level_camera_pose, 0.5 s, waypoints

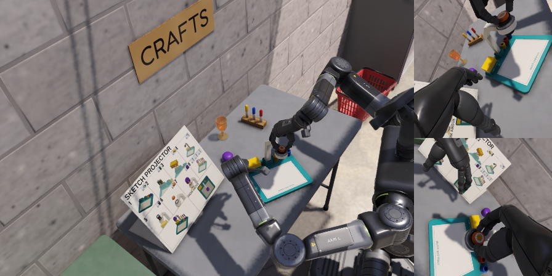R 188 1053 976, -1 100 -1, -96 -1 28, 24, tips 14 24 124, 24 64 126, 7 62 125, -10 43 56, -22 41 51. L 28 1105 860, 0 100 0, -16 0 -99, 96, tips 15 12 123, 21 -106 124, 4 -106 125, -13 -107 122, -28 -104 102. Base. Camera 1277, -7 70 71, 99 10 0
R547763494499600499404499528024t500500500i500500500m500500500r500500500l500500500 L507776465500600500484500401096t500500500i500500500m500500500r500500500l500500500 B500500500

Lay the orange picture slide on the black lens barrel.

R547763494499600499404500528033t500497500i500505500m500507501l501499501
